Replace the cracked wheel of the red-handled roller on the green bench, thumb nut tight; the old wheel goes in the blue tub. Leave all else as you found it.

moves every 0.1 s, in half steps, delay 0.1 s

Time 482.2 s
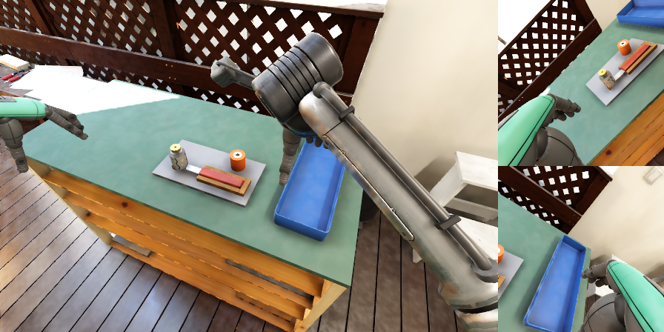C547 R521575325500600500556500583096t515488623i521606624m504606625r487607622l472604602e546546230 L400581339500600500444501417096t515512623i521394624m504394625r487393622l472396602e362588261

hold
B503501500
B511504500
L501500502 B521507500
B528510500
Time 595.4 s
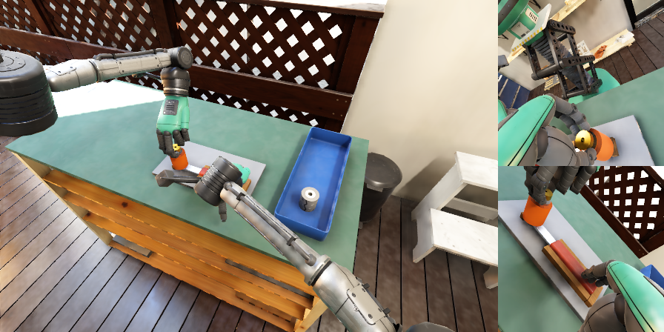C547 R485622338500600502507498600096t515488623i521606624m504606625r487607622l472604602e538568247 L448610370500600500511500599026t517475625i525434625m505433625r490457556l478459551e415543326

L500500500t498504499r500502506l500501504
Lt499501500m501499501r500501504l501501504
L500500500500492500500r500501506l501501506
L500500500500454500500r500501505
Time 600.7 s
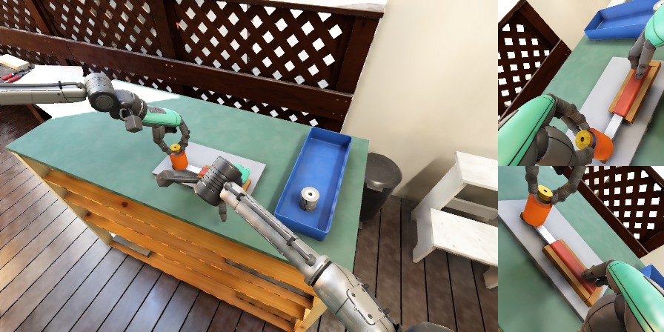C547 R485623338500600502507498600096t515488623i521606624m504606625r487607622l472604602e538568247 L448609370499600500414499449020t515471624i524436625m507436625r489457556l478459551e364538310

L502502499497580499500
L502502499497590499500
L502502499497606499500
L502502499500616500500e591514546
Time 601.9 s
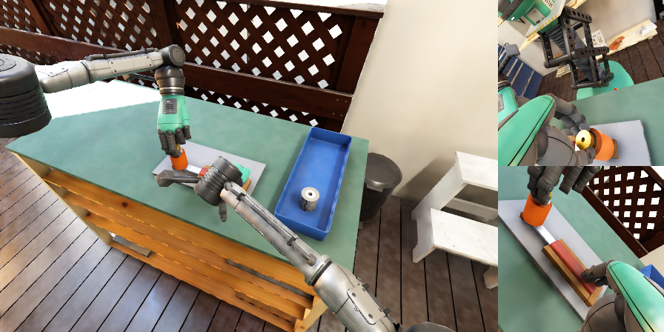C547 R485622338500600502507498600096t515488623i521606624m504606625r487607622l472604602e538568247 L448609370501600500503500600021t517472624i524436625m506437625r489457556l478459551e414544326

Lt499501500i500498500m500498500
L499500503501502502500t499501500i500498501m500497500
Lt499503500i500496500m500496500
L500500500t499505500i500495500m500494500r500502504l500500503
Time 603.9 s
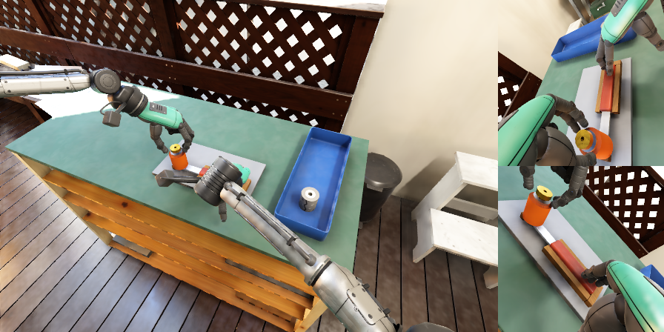C547 R485622338500600502507498600096t515488623i521606624m504606625r487607622l472604602e537568247 L448610370499600500407499462036t515479625i524428625m506428625r490460566l479461559e364538310

L503498501500424500500
L503500501500422500500
L501500502502418499500
L501498504502414499500
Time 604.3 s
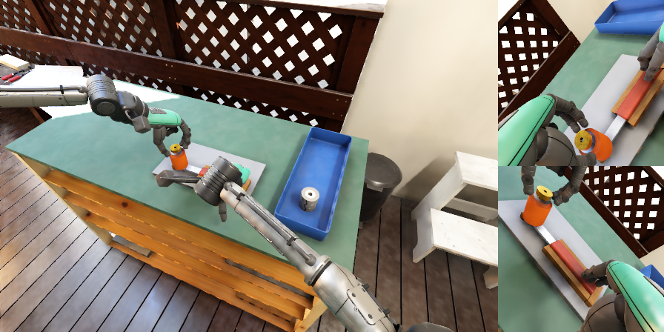C547 R484622338500600502507498600096t515488623i521606624m504606625r487607622l472604602e537568247 L448610370500600499441499419036t515479625i524428625m506428625r490460566l479461559e364538310

L501498504503402501500
L501500504501390502500
L501500504501384502500
L499500503501382502500e591512546
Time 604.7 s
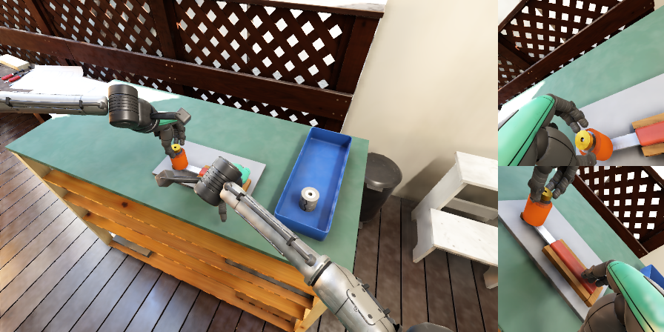C547 R484622338500600502507498600096t515488623i521606624m504606625r487607622l472604602e537568247 L449609370501600500508500400036t515479625i524428625m506428625r490460566l479461559e375540317

L498500501501382502500e598506541
L499500503499382503500
L501500502499382503500e601514526
L499502498499388503500t500496500i500502500m500503500
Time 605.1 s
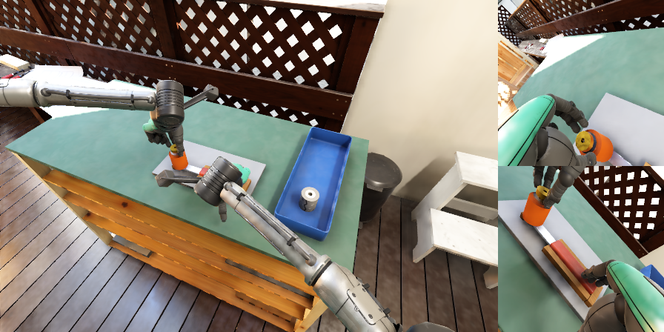C547 R485622338500600502507498600096t515488623i521606624m504606625r487607622l472604602e538568247 L448609371501600501579500439036t515479625i524428625m506428625r490460566l479461559e394543324

L501500497499420503500t500494500i500505500m500505500
L501502497498454501500t500494500m500505500
Lt500495500i500505500m500505500
Lt500495500i500505500m500505500
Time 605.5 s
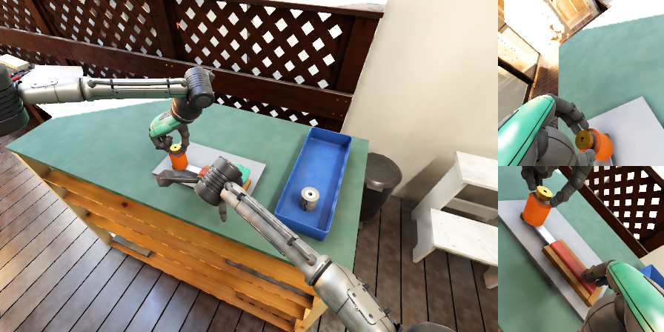C547 R485622338500600502507498600096t515488623i521606624m504606625r487607622l472604602e538568247 L448609371500600500599500485025t515473625i524433625m506433625r490460566l479461559e402545325

Lt500495500i500505500m500500499
Lt500499499i500501500m500501499
Lt500493498i499502499m500504499
Lt501489496i499504498m500507498r500500497l500500497
Lt501489497i499505498l501500497
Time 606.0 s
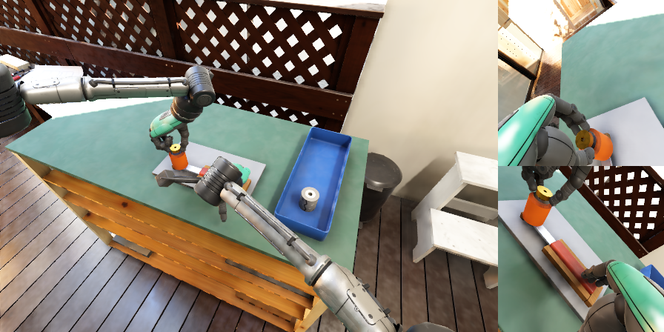C547 R484622338500600502507498600096t515488623i521606624m504606625r487607622l472604602e538568247 L448609370500600500599500485022t515471624i524435625m506434625r490460566l479461559e402545325

L501500502500506500500r500500497
L499500503500540500500r500500497l501499498
L499500503500578500500l500500498e445480494
L500500500500600500500
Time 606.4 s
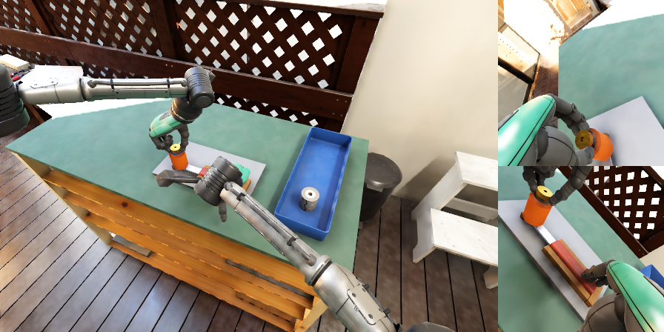C547 R485622338500600502507498600096t515488623i521606624m504606625r487607622l472604602e538568247 L448610371500600500594500467021t516471624i524436625m507435625r490460562l479460556e397544325

L500500500500604500500t500489497r500499497l500500498
L500500500500604500500t500487497i499505499m499506498l500499498
L500500500498604501500t500486496i499506499m499507498r500499497l501499498
L500500500498604501500t500485496r500499498l500499498e417484464
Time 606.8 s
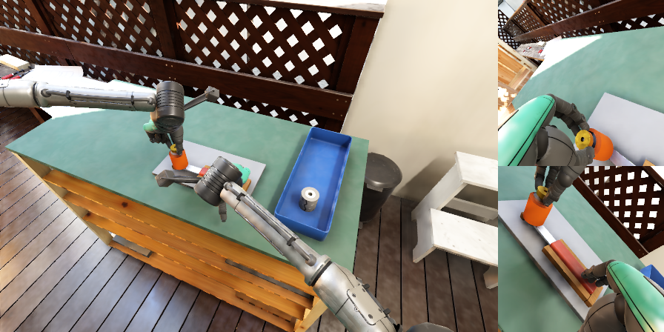C547 R484622338500600502507498600096t515488623i521606624m504607625r487607622l472604602e538568247 L448610370500600500547500412021t516471624i523435625m506435625r490459559l478460553e380541320

L500500500499604498500t499486496i499507498r500499498
L500502500499604498500
L500502500499602498500
L499502503497594499500r500499499l500499499
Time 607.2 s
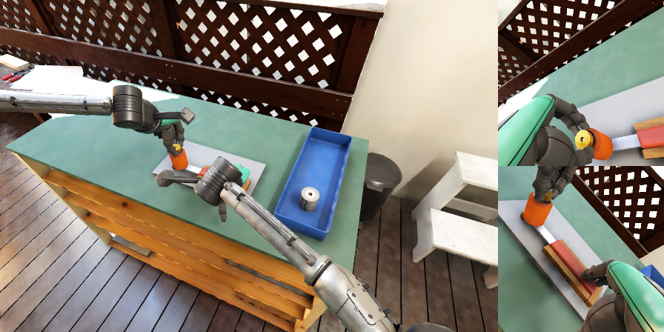C547 R484622338500600502507498600096t515488623i521606624m504607625r487607622l472604602e538568247 L448610370499600500474500403020t515470624i523436625m505435625r490458557l478459552e366539311

L499502503497586499500
L499502503497580499500
L501502502499576498500
L501502502499574498500
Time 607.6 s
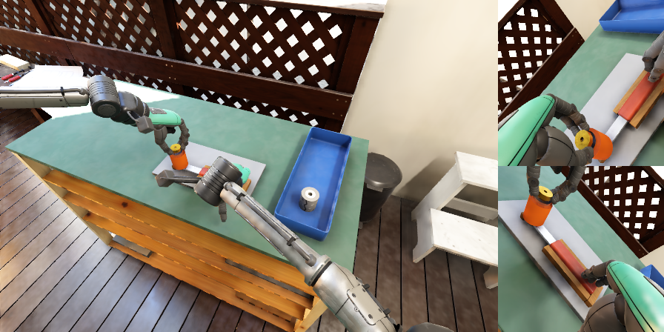C547 R484622338500600502507498600096t515488623i521606624m504607625r487607622l472604602e538568247 L448610370499600500424499435020t515471624i523436625m505435625r490458556l478458551e363538309

Rm500497501 L501502502500576500500
L501502502500582500500e532502523
L500502500499580498500t500490497i500504499m501505498
L502502499497560499500t500497500i500501500m500501500
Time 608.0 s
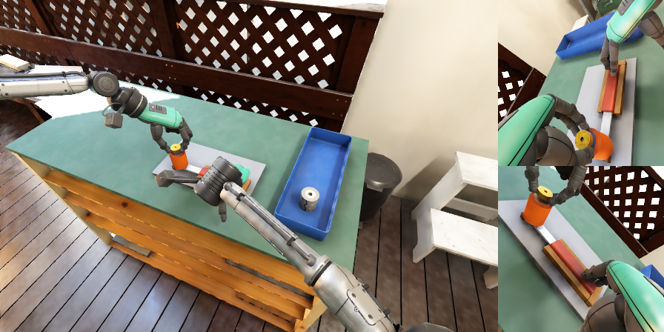C547 R484622338500600502507498600096t515488623i521606624m504607625r487607622l472604602e537568247 L448609371500600501401500485020t515471624i523436625m505435625r490458556l478458551e369539313

L502502499498536501500t499500500i500499500m500499500
L502502499500516500500t499501500i500498500m499498500
Lt499501500i500498500m500498500
L501500502t499501499i500497500m500497500
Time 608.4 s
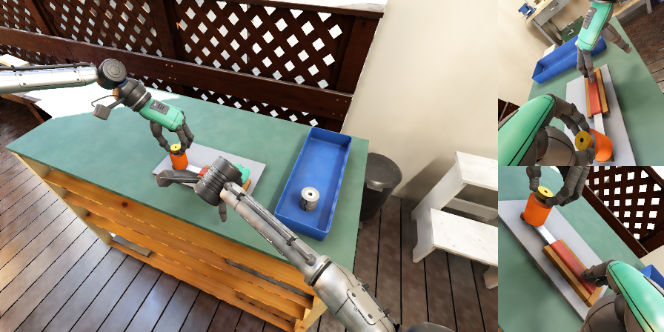C547 R484622338500600502507498600096t515488623i521606624m504606625r487607622l472604602e537568247 L448610370500600500400500508024t515474625i523435625m505434625r490458556l478458551e372540315

Lt499505499i500495500m500495500r500501502l500501501
Lt500506499i500495500m500495500r500501504l500502504
Lt500504500m501497500l501503504
Lr500501506l501501505
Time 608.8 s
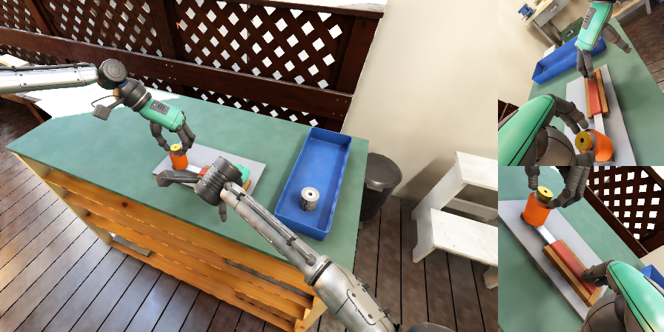C547 R484622338500600502507498600096t515488623i521606624m504606625r487607622l472604602e537568247 L448610370500600500400500508035t515479624i524429625m505428625r490459559l478460553e372540315

L500500500500478500500t500499500r500501505
L498502501501442502500t500499500r500501505l500500503
L498500501501420502500r500500502
L500498500500418500500r500500502l500500502
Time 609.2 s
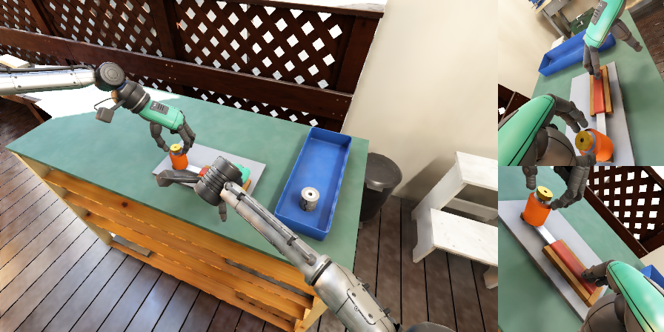C547 R484622338500600502507498600096t515488623i521606624m504606625r487607622l472604602e537568247 L448610371499600500402499482035t515479624i524429625m506428625r490460565l478461558e366539312

L503498501499424498500
L503500501500426500500l501500501
L503500501500424500500
L501500502502422499500
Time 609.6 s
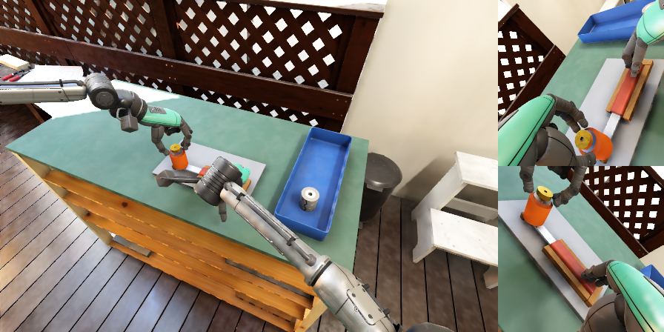C547 R484622338500600502507498600096t515488623i521606624m504606625r487607622l472604602e537568247 L448610370499600500425499433035t515478624i524429625m506428625r490460566l479461559e363538309

L501500504502418499500e518496515
L501498504502406499500
L501498504503394501500
L501500504501386502500
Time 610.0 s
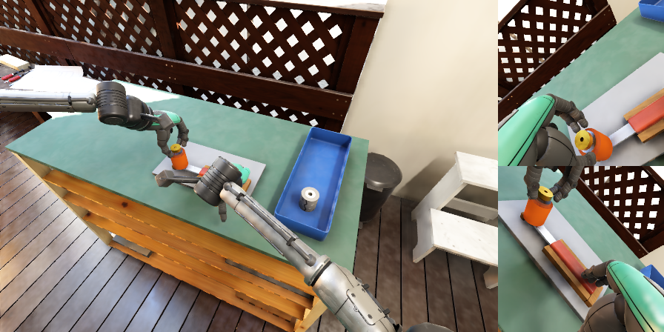C547 R484622338500600502507498600096t515488623i521606624m504606625r487607622l472604602e538568247 L448610370501600500478500402035t515478624i524429625m506428625r490460566l479461559e369538314

L499500504501384502500
L499500503501386502500e594508543
L500500500499396503500
L500500500499436503500
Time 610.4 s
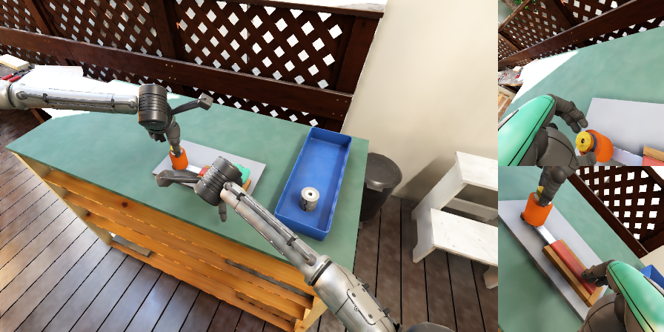C547 R484622338500600502507498600096t515488623i521606624m504606625r487607622l472604602e538568247 L448610371501600501555500417035t515478624i524429625m506428625r490460566l479461559e386540322

L499502498499476503500
hold
hold
R499510498 L500500500t500497500i500502500m500503500
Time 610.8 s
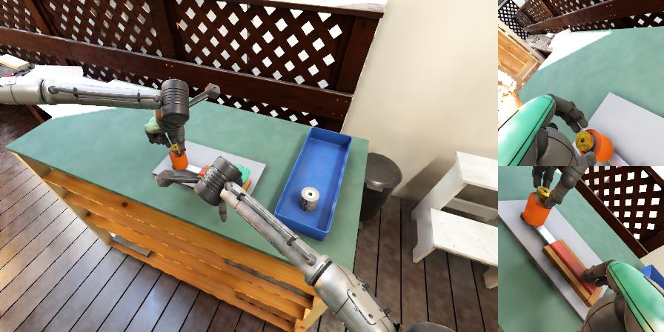C547 R484622338500600502507498600096t515488623i521606624m504606625r487607622l472604602e538568247 L448610371500600501570501429035t515478624i524429625m506428625r490460566l479461559e389541323

R501512497 L499500498t500496500i500504500m500505500
R501512497m501498501 Lt500496500m500505500
Lt500497500i500504500m500505500
Lt500497500i500504500m500505500
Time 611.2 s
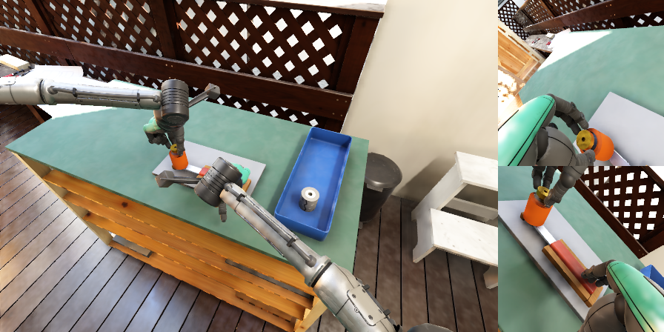C547 R484623338500600502507498600096t515488623i521606624m504607625r487607622l472604602e538568246 L448609370500600501570501429027t515475624i523432625m506433625r490460566l479461559e389541323

Lt500497500i500504500m500505500
Lt500496500i500504500m500501500
Lt501490498i499504499m500505498r500500499l500500499
Lt502477493i498510497m499511495r500500497l500500497
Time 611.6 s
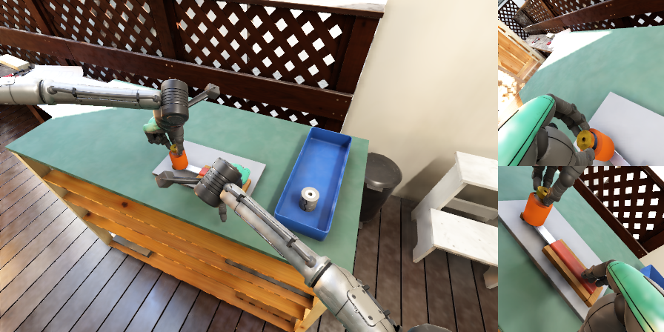C547 R484623338500600502507498600096t515488623i521606624m504607625r487607622l472604602e538568246 L448609370500600500570501429022t515473624i524435626m506436626r490460566l479461559e389541323

Lt503468486i498515494m499516492
Lt503469487r500500497l501500497
Lt503468487i498517494m499517493r500500497l501499498
L501500502500514500500t503469487l501499498
